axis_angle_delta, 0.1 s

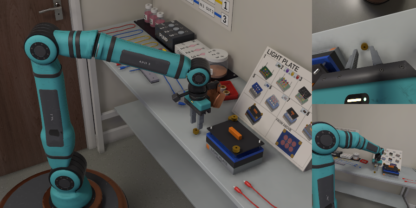R 541 -221 52, 0 0 -100, -13 99 0, 35. Base. Camera -118 -1504 1110, 30 77 -56, 93 -37 -2

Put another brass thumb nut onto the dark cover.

position: 0.1 0.1 -1.0; rotation: 0.27 0.06 -0.96 0.2
base: 0.0 0.0 0.0
